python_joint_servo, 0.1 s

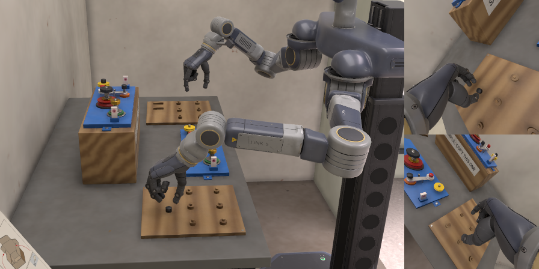R joints 74 70 -58 109 78 -89 1, 447 -299 114, 0 0 -100, 91 42 0, 40, tips 15 9 124, 15 84 125, 7 44 74, -10 40 66, -21 39 60. L joints 67 84 -84 78 93 -59 -17, 567 364 43, 0 0 -100, -91 41 0, 26, tips 15 -26 124, 24 -67 126, 6 -67 125, -10 -40 66, -22 -40 59. Torso joints 485. Base. Camera 588 1461 693, -9 -91 -40, -100 9 2
right.servo_j([1.297, 1.226, -1.010, 1.910, 1.368, -1.549, 0.014])
right.gripper.move(0.040)
right.move_thumb(0.015, 0.009, 0.124)
right.move_index(0.015, 0.084, 0.125)
right.move_middle(0.007, 0.044, 0.074)
right.move_ring(-0.010, 0.040, 0.066)
right.move_little(-0.021, 0.039, 0.060)
left.servo_j([1.178, 1.469, -1.459, 1.356, 1.622, -1.033, -0.292])
left.gripper.move(0.026)
left.move_thumb(0.015, -0.026, 0.124)
left.move_index(0.024, -0.067, 0.126)
left.move_middle(0.006, -0.067, 0.125)
left.move_ring(-0.010, -0.040, 0.066)
left.move_little(-0.022, -0.040, 0.059)
torso.move(0.485)
base.move(0.000, 0.000, 0.000)

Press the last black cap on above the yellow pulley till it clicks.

right.servo_j([1.299, 1.221, -1.014, 1.911, 1.363, -1.546, 0.012])
right.gripper.move(0.039)
right.move_thumb(0.015, 0.010, 0.125)
right.move_index(0.016, 0.084, 0.125)
right.move_middle(0.006, 0.044, 0.073)
right.move_little(-0.021, 0.039, 0.059)
left.servo_j([1.185, 1.460, -1.497, 1.378, 1.580, -0.987, -0.219])
left.move_index(0.024, -0.068, 0.126)
left.move_ring(-0.010, -0.040, 0.065)
left.move_little(-0.021, -0.039, 0.058)
torso.move(0.487)
